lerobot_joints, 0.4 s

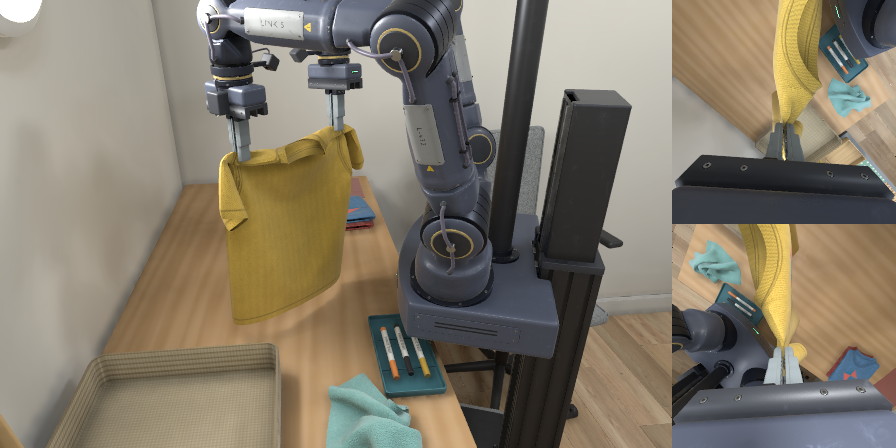R joints -29 19 24 88 -14 88 -6, 325 16 1202, -5 9 -99, 88 -48 -8, 3. L joints -2 13 13 80 -22 93 -104, 437 235 1202, 0 -1 -100, -88 47 0, 4. Torso joints 548. Base. Camera 46 1000 1473, 25 -86 -44, -96 -27 -2
{"right_j1.pos": -29.3, "right_j2.pos": 18.9, "right_j3.pos": 23.6, "right_j4.pos": 87.8, "right_j5.pos": -14.3, "right_j6.pos": 88.5, "right_j7.pos": -6.2, "right_grip.pos": 3, "left_j1.pos": -1.8, "left_j2.pos": 12.5, "left_j3.pos": 12.8, "left_j4.pos": 79.8, "left_j5.pos": -21.9, "left_j6.pos": 92.8, "left_j7.pos": -103.8, "left_grip.pos": 3, "t1.pos": 548.3, "forward.pos": 0.0, "left.pos": 0.0, "turn_left.pos": 0.0}

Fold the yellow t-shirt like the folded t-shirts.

{"right_j1.pos": -35.8, "right_j2.pos": 23.0, "right_j3.pos": 23.4, "right_j4.pos": 85.4, "right_j5.pos": -12.0, "right_j6.pos": 85.5, "right_j7.pos": 11.6, "right_grip.pos": 1, "left_j1.pos": 1.2, "left_j2.pos": 15.8, "left_j3.pos": 13.0, "left_j4.pos": 74.1, "left_j5.pos": -23.4, "left_j6.pos": 94.0, "left_j7.pos": -119.3, "left_grip.pos": 1, "t1.pos": 548.3, "forward.pos": 0.1, "left.pos": 0.0, "turn_left.pos": 0.0}
